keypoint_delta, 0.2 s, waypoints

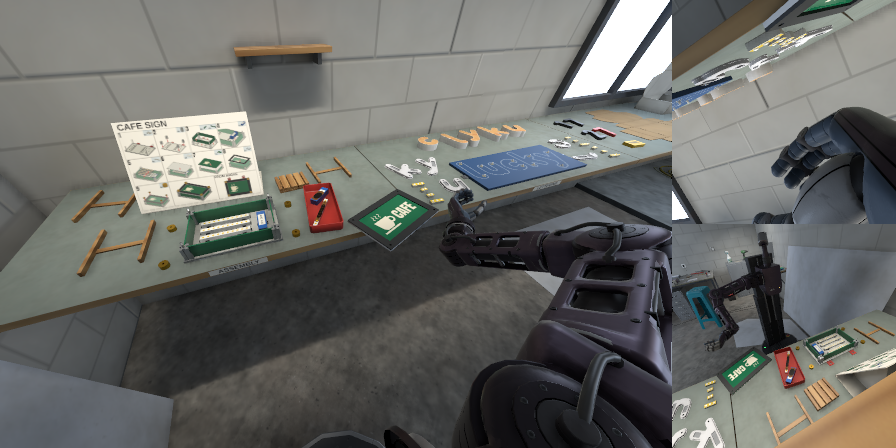R 397 398 537, 84 -29 46, -41 23 88, 28, tips 12 19 104, 18 60 105, 3 59 105, -10 60 102, -23 62 92. Base. Head -28 42. Camera 1349, 0 67 74, 100 0 0

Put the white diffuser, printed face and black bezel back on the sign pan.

R534526493387398551377418537t500501499i500500500m500500500r500500500l500500500 B500500500
